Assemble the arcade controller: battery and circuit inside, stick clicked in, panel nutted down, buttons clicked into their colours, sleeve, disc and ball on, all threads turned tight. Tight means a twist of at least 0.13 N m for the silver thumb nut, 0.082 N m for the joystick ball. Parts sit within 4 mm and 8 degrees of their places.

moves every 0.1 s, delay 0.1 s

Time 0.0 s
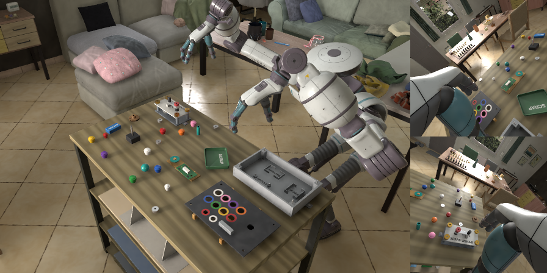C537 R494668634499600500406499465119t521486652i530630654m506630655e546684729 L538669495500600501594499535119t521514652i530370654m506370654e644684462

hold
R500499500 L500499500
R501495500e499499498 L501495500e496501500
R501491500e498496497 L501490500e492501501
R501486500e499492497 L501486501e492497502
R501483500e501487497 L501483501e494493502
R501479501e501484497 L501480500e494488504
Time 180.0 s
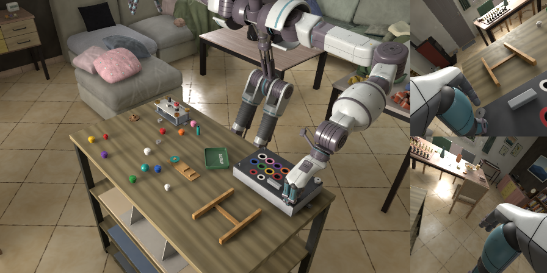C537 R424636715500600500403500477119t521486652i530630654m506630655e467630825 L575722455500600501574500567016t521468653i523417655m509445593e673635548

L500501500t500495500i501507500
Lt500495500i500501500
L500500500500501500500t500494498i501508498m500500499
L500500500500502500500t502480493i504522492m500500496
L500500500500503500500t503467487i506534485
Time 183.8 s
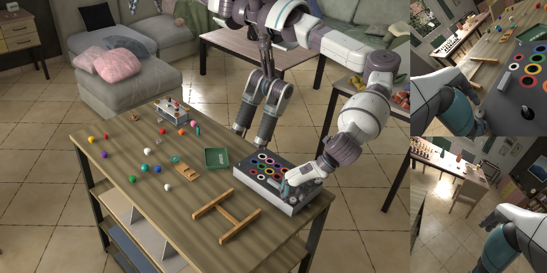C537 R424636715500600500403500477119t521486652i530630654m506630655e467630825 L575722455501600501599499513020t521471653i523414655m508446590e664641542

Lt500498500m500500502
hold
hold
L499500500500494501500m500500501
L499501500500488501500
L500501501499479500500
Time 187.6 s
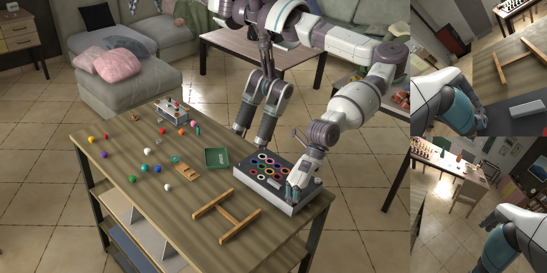C537 R424636715500600500403500477119t521486652i530630654m506630655e467630825 L575723455500600500562500579006t525461653i524424654m509446582e673635548

L500499500500517500500t498473490i505529488m500499498
L500499500500517500500m500498498
L500499500500516500500m500499499
L500499500500511500500t496474490
hold
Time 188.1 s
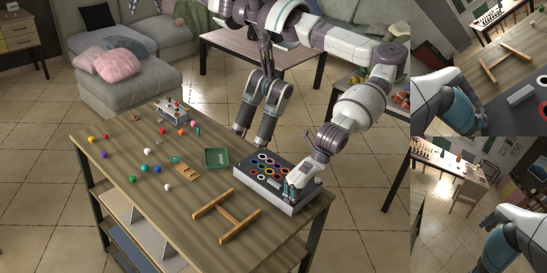C537 R424636715500600500403500477119t521486652i530630654m506630655e467630825 L575723455500600500581500559006t526461652i524424655m509444579e672636547

L500499501500502500500
hold
hold
Lt494474491
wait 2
L500500501
hold
Lt493474490i506530488
hold
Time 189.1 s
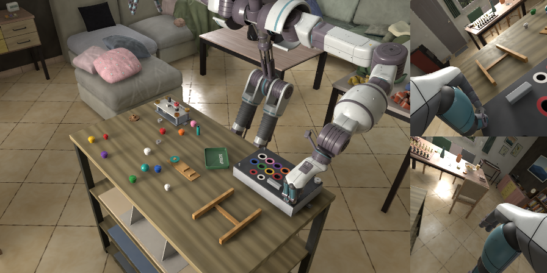C537 R424636715500600500403500477119t521486652i530630654m506630655e467630825 L575723455500600500582500558006t526461653i524424655m509444579e672636547

hold
L501499501501500500500t496487496i503516495
Lt501500500i500501500
L500500501500500500500t501501500i500500499
Lt500501500i500500499
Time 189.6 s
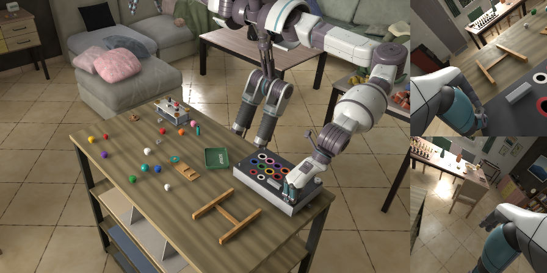C537 R424636715500600500403500477119t521486652i530630654m506630655e467630825 L575723455500600500581500558008t526461653i523422655m509444579e672636547

L500500501t499501500
Lt499501500i500501500
Lt499505500i499497500m500500501
Lt497506500i499495500m500500502
Li499494500m500501509
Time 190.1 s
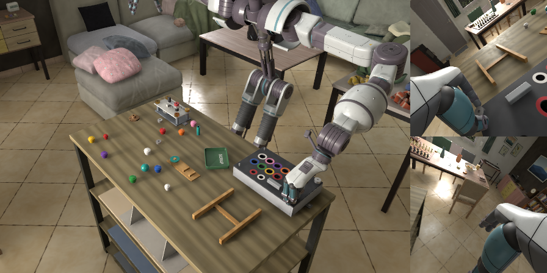C537 R424636715500600500403500477119t521486652i530630654m506630655e467630825 L575723455500600500582500558015t525466653i523418655m509444579e672636547

Lt497502500i500497500m500500507
L500494500t498502500i500498500m500501505
L500485500m500500503
L506477505500497500500
L516473515500492500500t499501500m500500503
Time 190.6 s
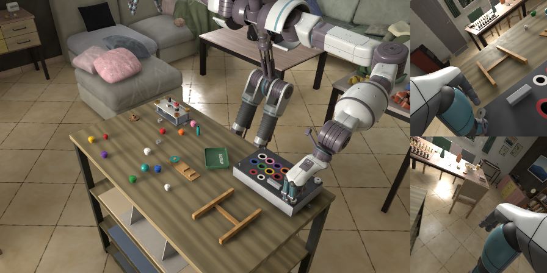C537 R424636715500600500403500477119t521486652i530630654m506630655e467630825 L575718455500600500581500559019t522469653i523414655m509445588e674634548

L528476525500486500500m500500503e531476527
L535482532500483500500i500501500e535475533
L538492535500481500500m500500503e533473535
L539496535500480500500e530471535
L537506534501481500500
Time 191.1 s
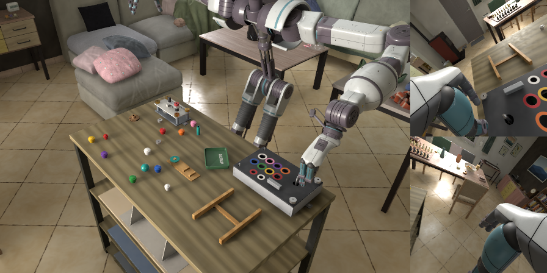C537 R424636715500600500403500477119t521486652i530630654m506630655e467631825 L592710470501600499561500579019t522470653i523414655m509446592e690621564

L533510530501483501500
L526518524501487500500
L515520514501493500500
L506517505501497500500
L501510500
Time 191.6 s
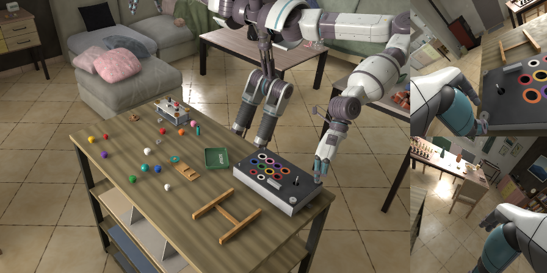C537 R424636715500600500403500477119t521486652i530630654m506630655e467630825 L603717480500600500545500589019t521470653i523414655m509446592e695615571

hold
hold
hold
L500504500
L500508499
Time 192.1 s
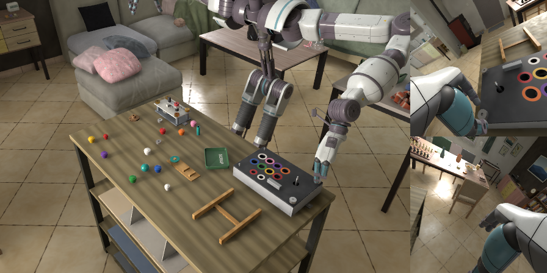C537 R424636715500600500403500477119t521486652i530630654m506630655e467630825 L603718480500600500544500590019t521470653i523414655m509446592e695615571

L501511499
L501510499499500500500
hold
L499502500
hold
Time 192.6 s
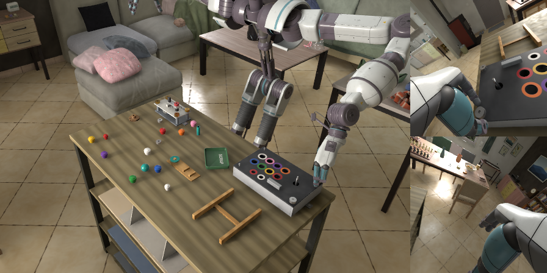C537 R424636715500600500403500477119t521486652i530630654m506630655e467630825 L604722480500600499545500590019t521470653i523414655m509446592e694616570

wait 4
L500500499
hold
hold
hold
L500501500t500497500i500504500
L500501501501500500500t500496500i500505500
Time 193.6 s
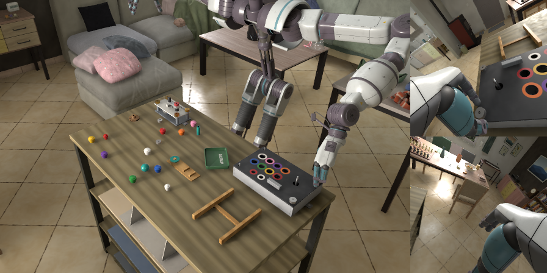C537 R424636715500600500403500477119t521486652i530630654m506630655e467630825 L603722479500600499545501589019t522469653i523415655m509446592e694616570

L500501501501501500500i501505500
L500500500t500497500i501506500
Lt500497500i501506500
Lt500497500i501506500
L500501500500501499500t500497500i500501500
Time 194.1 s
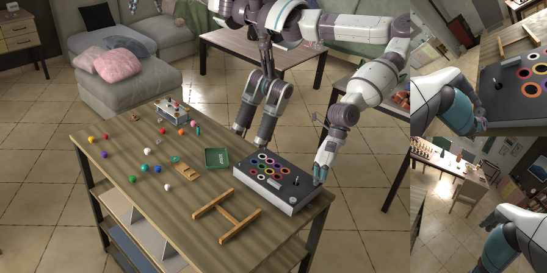C537 R424636715500600500403500477119t521486652i530630654m506630655e467630825 L603722479500600500545500589011t522465653i524422655m509445593e694616569

L500501500500503499500t500495499i501507498
L500501500500507500500t501484496i502518494m500500497
L500501500500510500500t503474491i505528489m500501496
L500500500501513500500t503472490i505529488
L500500501501515500500t503471490i505529488m500500496
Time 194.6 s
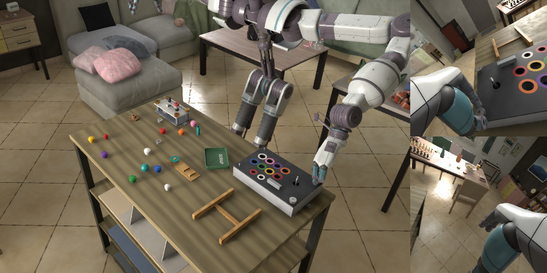C537 R424636715500600500403500477119t521486652i530630654m506630655e467630825 L603722479501600500556499583006t522462653i524424655m509446589e694615569

L500500500500516500500t502472490m500500496e499501499
L500500500500516500500m500500496
L499500501500513500500m500500496
L499500501501510500500
L499500501501507500500t498473490i500530487m500500496
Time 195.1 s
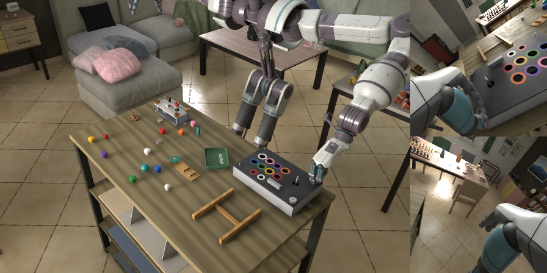C537 R424636715500600500403500477119t521486652i530630654m506630655e467630825 L604722479501600500574500568006t526461653i529424655m509446583e693616569

L499500501501507500500
L501500500500506500500t499472490i498526489m500499497
L502500497500507500500t502473490
L502500497500511500500
L504500495500515500500t505473490m500499499
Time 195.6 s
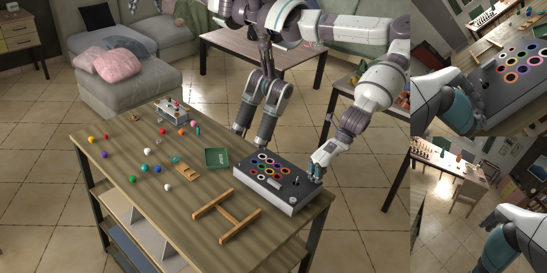C537 R423636716500600500403500477119t521486652i530630654m506630655e467630825 L602722481501600501582499557003t521461652i528429654m509445579e693618568

L504500495500517500500
L504500495500517500500
L504500495500511500500
hold
hold
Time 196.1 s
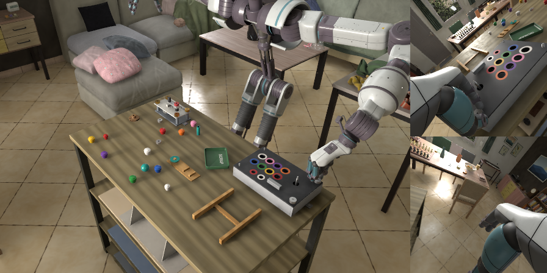C537 R424636715500600500403500477119t521486652i530630654m506630655e467630825 L603722480500600501592500538004t526461652i527428654m509444579e693623567

L504500496499500499500
hold
hold
L501501499500500500500
hold
hold
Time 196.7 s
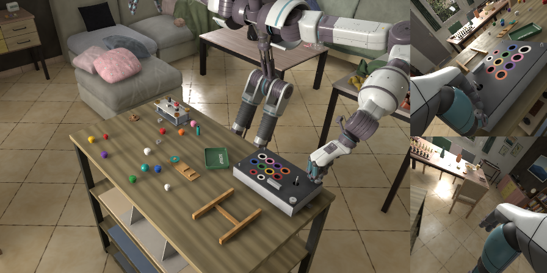C537 R424636715500600500403500477119t521486652i530630654m506630655e467630825 L602722481500600501593499537004t525461652i527429654m509444579e693623567

hold
L500500500500500500500
hold
hold
hold
hold
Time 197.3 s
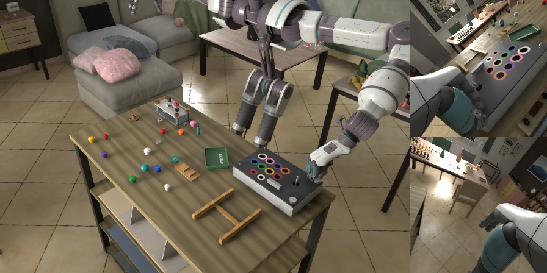C537 R424636715500600500403500477119t521486652i530630654m506630655e467630825 L602722481500600501593500537003t524460652i527429654m509444579e693623567

L500500500
hold
L500500499
Lt502473491i502519491
hold
hold
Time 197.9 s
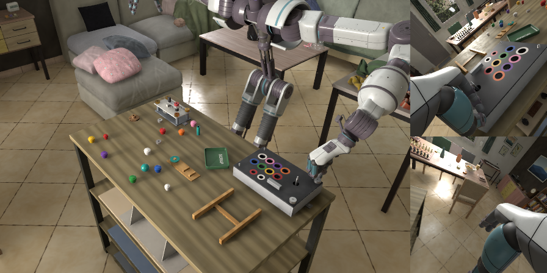C537 R424636716500600500403500477119t521486652i530630654m506630655e467630825 L602722482500600501593500537000t522458652i527438651m509444579e693623567

Lt503472490i503519492
Lt503473490i504519491
L503500492t499481493i502512495m500501502
L506500489t498496497i499494500m500501507
L507500488499499499500t497511500i497478503m500503510
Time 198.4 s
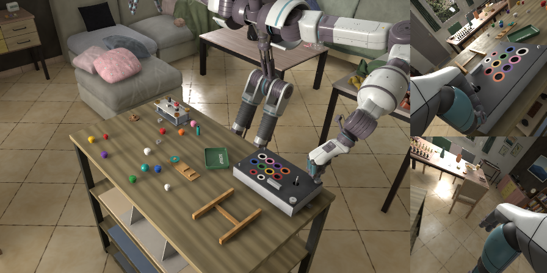C537 R424636716500600500403500477119t521486652i530630654m506630655e467630825 L602722482500600502593500537000t525455652i526440651m509445580e693623567

Lt496515501i496474504m500501510
Lt495516502i496473504m500500508
Li497484502
Lt499502500i499497500
Lt500498500i500502500
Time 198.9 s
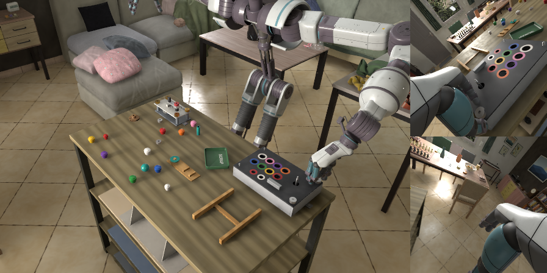C537 R424636714500600500403500477119t521486652i530630654m506630655e467630825 L604722479500600501593499538023t521472653i522411655m509446593e693623567

L500497502t500499500i500501500
L500488501
L497478501
L485471507
L471470514
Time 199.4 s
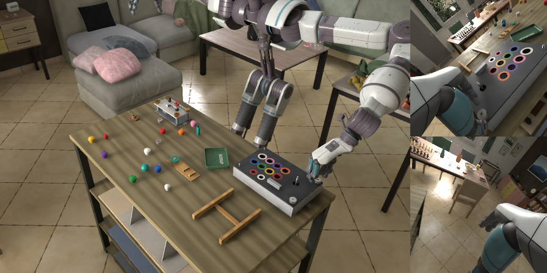C537 R424636715500600500403500477119t521486652i530630654m506630655e467630825 L603716480501600500593499538021t521471653i522412655m509446593e694621568

L458476521500501500500
L451484523
L448492525
L447496525
L447499525
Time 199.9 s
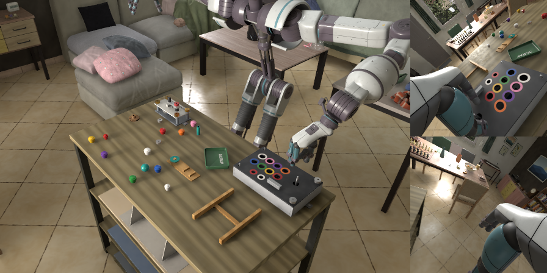C537 R424636715500600500403500477119t521486652i530630654m506630655e467630825 L581707491501600500593499537021t521471653i522412655m509446593e690620564

L447500525e483514480
L447501525500501500500e482518479
L447501526e478520477
L447502525
L447502525
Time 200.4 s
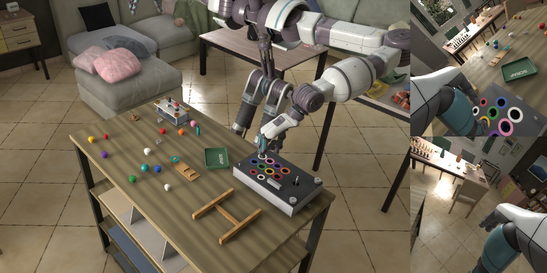C537 R424636715500600500403500477119t521486652i530630654m506630655e467630825 L554708504501600501593499536021t521471653i522412655m509446593e680629553

L447502525
L447501525500501501500
L447502525
L448502525
L447502526
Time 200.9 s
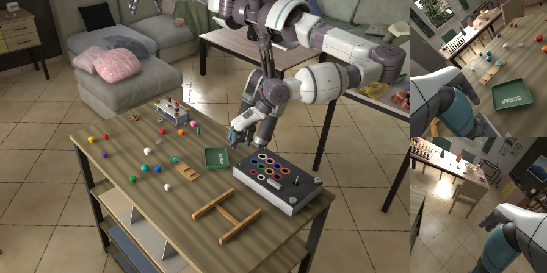C537 R424636715500600500403500477119t521486652i530630654m506630655e467630825 L531709516501600501593499536021t521471653i522412655m509446593e667638544

L447501526499501500500
L447502526e452523479
L447501525e450521481
L447502525e448520483
L447502525
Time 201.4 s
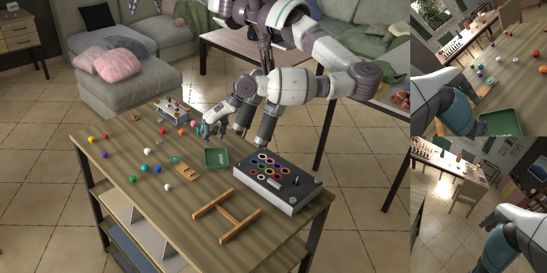C537 R424636715500600500403500477119t521486652i530630654m506630655e467630825 L502710531501600500594499535021t521471653i522412655m509446593e639652532

L447502525500501500500
L447502525
L447503525
L448505526e444515496
L448508526e445513499
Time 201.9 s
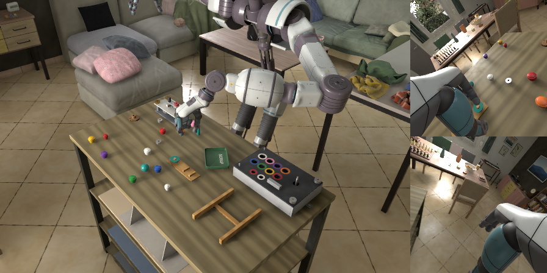C537 R424636715500600500403500477119t521486652i530630654m506630655e467630825 L476711544501600501594499534021t521471653i522412655m509446593e610662528

L449511524
L450518524500501501500
L455525522
L464534517
L474536512e475518509
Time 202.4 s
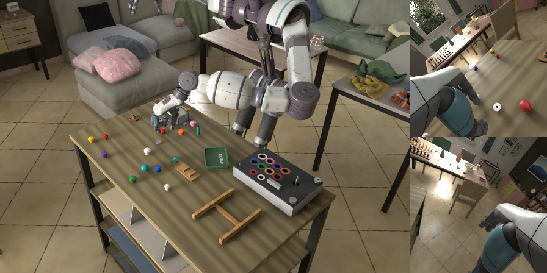C537 R424636715500600500403500477119t521486652i530630654m506630655e467630825 L453718555501600501594499533021t521471653i522412655m509446593e589669531

L487534506
L496524502
L501513500
L500504500
hold
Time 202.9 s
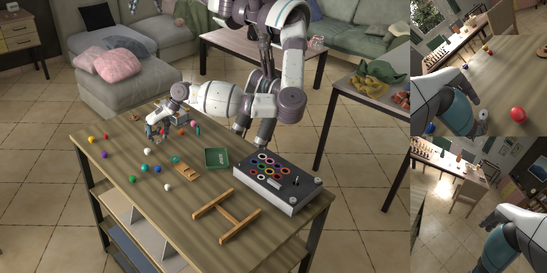C537 R424636715500600500403500477119t521486652i530630654m506630655e467630825 L446732559501600501594499533021t521471653i522412655m509446593e582676534

hold
hold
L500501500
L500502501500501500500
L500504501
